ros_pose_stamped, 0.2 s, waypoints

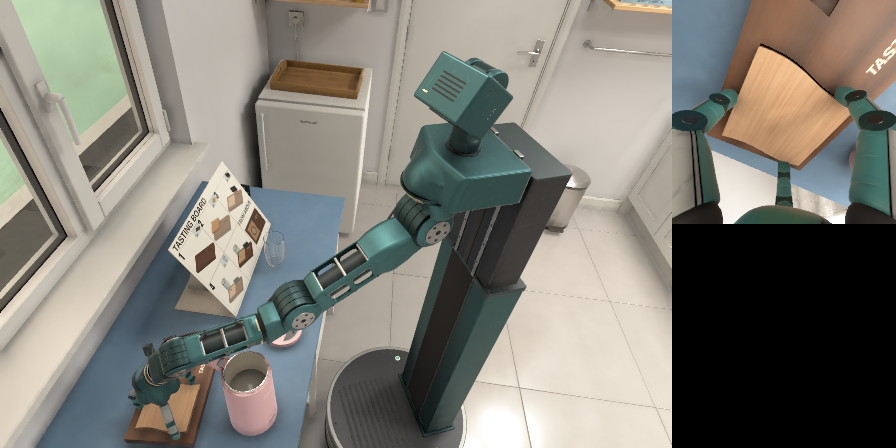R 705 77 40, 0 0 -100, -96 29 0, 127, tips 0 -67 154, 63 37 154, -64 37 154. Base. Camera 477 623 1074, -22 -71 -67, -96 26 4
pose: {position: {x: 0.7046, y: 0.0770, z: 0.0397}, orientation: {x: 0.596, y: -0.803, z: 0.001, w: 0.003}}
gripper: {position: 0.1266}
thumb: {thumb_x: 0.0000, thumb_y: -0.0672, thumb_z: 0.1540}
index: {index_x: 0.0634, index_y: 0.0366, index_z: 0.1540}
middle: {middle_x: -0.0645, middle_y: 0.0372, middle_z: 0.1539}
base: {forward: 0.0000, left: 0.0000, turn_left: 0.000}

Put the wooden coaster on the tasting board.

pose: {position: {x: 0.7046, y: 0.0770, z: 0.0401}, orientation: {x: 0.596, y: -0.803, z: 0.001, w: 0.003}}
gripper: {position: 0.1273}
thumb: {thumb_x: 0.0000, thumb_y: -0.0681, thumb_z: 0.1540}
index: {index_x: 0.0644, index_y: 0.0371, index_z: 0.1540}
middle: {middle_x: -0.0654, middle_y: 0.0372, middle_z: 0.1539}
base: {forward: 0.0001, left: 0.0000, turn_left: 0.000}
